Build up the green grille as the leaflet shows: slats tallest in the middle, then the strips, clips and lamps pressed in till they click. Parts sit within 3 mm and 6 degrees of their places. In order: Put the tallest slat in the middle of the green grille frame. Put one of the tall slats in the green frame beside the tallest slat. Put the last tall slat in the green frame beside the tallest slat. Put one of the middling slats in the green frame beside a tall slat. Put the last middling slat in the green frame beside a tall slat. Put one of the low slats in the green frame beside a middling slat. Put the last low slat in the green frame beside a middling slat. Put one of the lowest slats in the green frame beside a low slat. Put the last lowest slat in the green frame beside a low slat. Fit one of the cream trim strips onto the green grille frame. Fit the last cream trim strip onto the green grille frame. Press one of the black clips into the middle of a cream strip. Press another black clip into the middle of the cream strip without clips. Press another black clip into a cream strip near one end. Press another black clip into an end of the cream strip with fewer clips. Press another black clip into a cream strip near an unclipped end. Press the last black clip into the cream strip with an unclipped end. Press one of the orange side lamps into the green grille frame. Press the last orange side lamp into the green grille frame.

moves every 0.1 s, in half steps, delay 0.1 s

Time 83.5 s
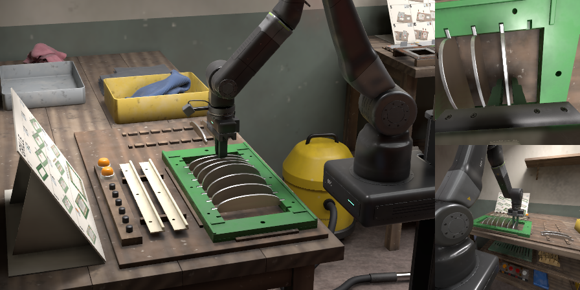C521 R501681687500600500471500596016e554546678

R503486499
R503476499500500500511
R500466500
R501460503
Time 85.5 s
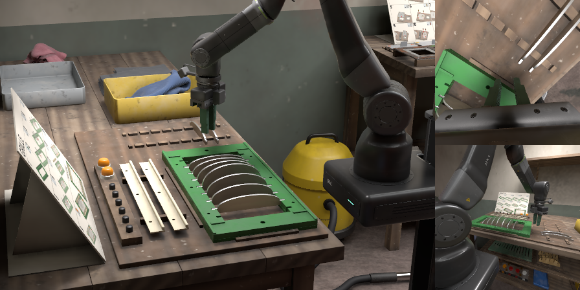C521 R492671724500600500555500583024e552548696

R490502550502536501500
R490502550502536501500
R490504548500536500500
R490504548500536500500
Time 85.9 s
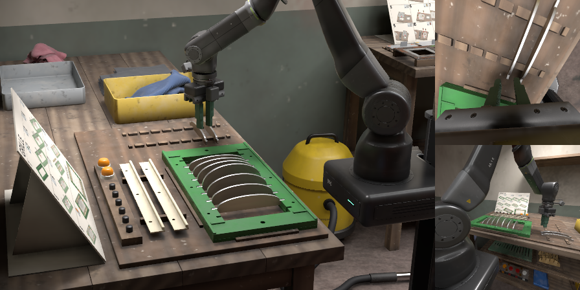C521 R489672736500600500577500564024e548551702

R490504550500536500500
R490506548500534500500
R492508540502530501500
R495508528502524501500
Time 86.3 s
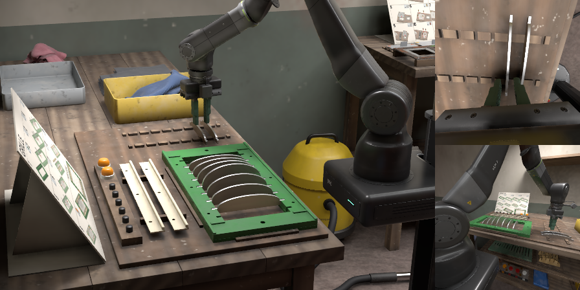C521 R486674747500600500591500540024e545555708

R498506514502514501500
hold
hold
hold
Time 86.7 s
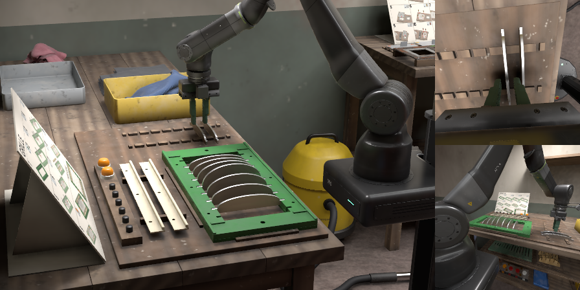C521 R485676751500600500596500529024e543557710

hold
hold
hold
R503496497
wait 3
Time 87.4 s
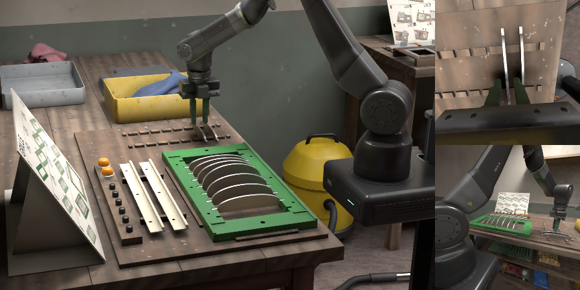C521 R485675751500600501596500530024e543556710

R501512498
R501526498
R502534496
R502532496
R503522499499500502500
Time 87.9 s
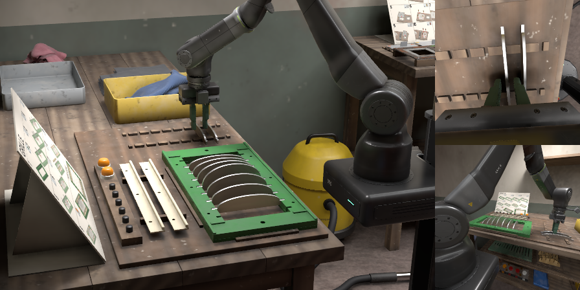C521 R485680750500600501596500530024e541559711

hold
R503500499
hold
R501498498500500500477
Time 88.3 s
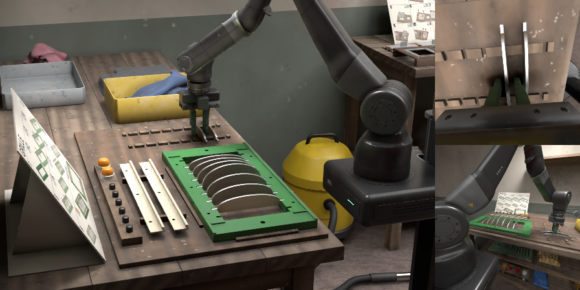C521 R485684750500600500596500530024e539560712

hold
R503498499
hold
hold
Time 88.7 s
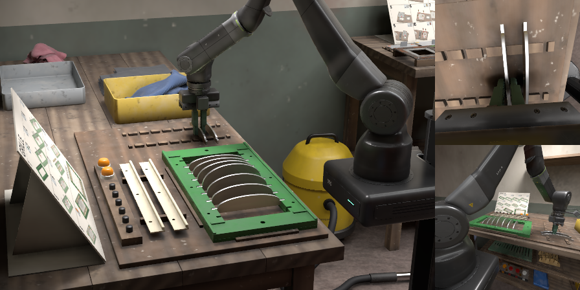C521 R485684750500600500596500530006e539560712

hold
R503492499
R503480499
R503466499
R503452499
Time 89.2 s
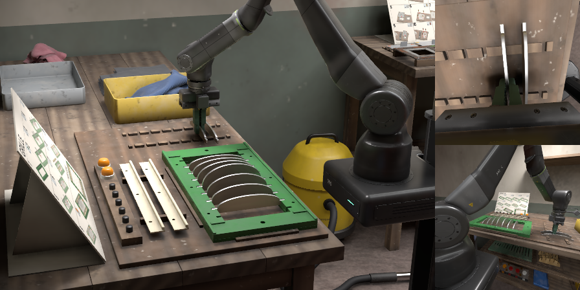C521 R485682750500600500596500530006e540559711

R501444498
R502442494
R508452475500494500500
R516464446500484500500
